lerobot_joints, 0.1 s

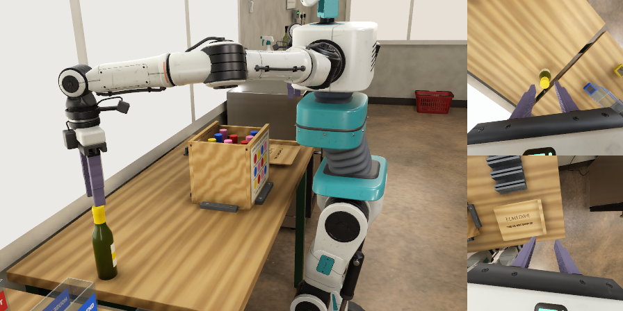R joints 122 107 -108 127 -89 106 37, 267 -453 241, 0 0 -100, -26 -97 0, 50. L joints 110 67 -122 58 -76 83 -139, 473 599 213, 1 -1 -100, -80 60 -1, 50. Torso joints 397. Base. Camera -143 1309 614, 34 -88 -34, -93 -36 -3
{"right_j1.pos": 122.2, "right_j2.pos": 107.0, "right_j3.pos": -107.8, "right_j4.pos": 127.4, "right_j5.pos": -89.0, "right_j6.pos": 105.9, "right_j7.pos": 37.0, "right_grip.pos": 39, "left_j1.pos": 110.4, "left_j2.pos": 66.7, "left_j3.pos": -121.5, "left_j4.pos": 57.5, "left_j5.pos": -76.0, "left_j6.pos": 83.5, "left_j7.pos": -139.2, "left_grip.pos": 39, "t1.pos": 396.7, "forward.pos": 0.0, "left.pos": 0.0, "turn_left.pos": 0.0}

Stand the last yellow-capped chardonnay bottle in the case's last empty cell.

{"right_j1.pos": 122.2, "right_j2.pos": 106.9, "right_j3.pos": -107.8, "right_j4.pos": 127.4, "right_j5.pos": -89.0, "right_j6.pos": 105.9, "right_j7.pos": 37.0, "right_grip.pos": 39, "left_j1.pos": 110.2, "left_j2.pos": 66.7, "left_j3.pos": -121.5, "left_j4.pos": 57.8, "left_j5.pos": -76.1, "left_j6.pos": 83.2, "left_j7.pos": -138.8, "left_grip.pos": 39, "t1.pos": 396.6, "forward.pos": 0.0, "left.pos": 0.1, "turn_left.pos": 0.0}
